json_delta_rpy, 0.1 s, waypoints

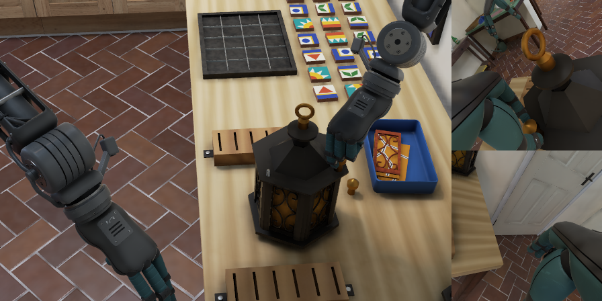R 266 -260 1005, 1 0 -100, 98 17 1, 96, tips 15 -12 123, 21 106 124, 4 106 125, -13 107 122. L 282 168 995, 2 -1 -100, -8 100 -1, 8, tips 21 -31 124, 15 -64 125, 6 -43 66, -10 -41 58. Base. Camera 733 -499 1752, -55 47 -69, 65 76 0

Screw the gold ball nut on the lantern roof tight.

{"right": {"position": {"x": -0.9, "y": 0.1, "z": -0.4}}, "left": {"position": {"x": -1.9, "y": -1.6, "z": 0.0}, "rotation": {"roll": 0.0, "pitch": 0.2, "yaw": -0.6}, "grip": 0.00, "thumb": {"thumb_x": -6.0, "thumb_y": -21.0, "thumb_z": -8.0}, "index": {"index_x": 4.0, "index_y": 22.0, "index_z": -8.0}, "middle": {"middle_x": 0.0, "middle_y": 0.0, "middle_z": -3.0}, "ring": {"ring_x": 0.0, "ring_y": -0.7, "ring_z": -1.2}}, "base": {"forward": 0.1, "left": 0.1, "turn_left": 0.0}}
